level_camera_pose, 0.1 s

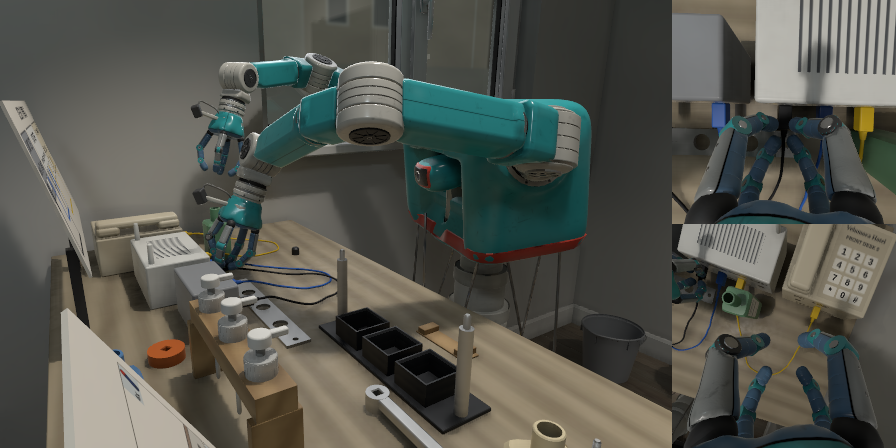R -271 153 1046, -22 94 -26, -12 24 96, 45, tips 0 -29 123, 29 0 124, 0 29 123, -29 0 123. L -212 297 815, -34 91 -21, -92 -29 25, 17, tips 0 17 121, 17 0 121, 0 -13 121, -13 0 123. Base. Camera 351, 0 27 96, 100 1 0
R432538512478594474488524596045t500500500i500500500m500500500r500500500 L447574454466591479408471525017t500500500i500500500m500500500r500500500 B500500500

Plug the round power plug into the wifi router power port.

Rr499500500 L449570455471594482406475524037t500512501i512500501m500485501r484500500
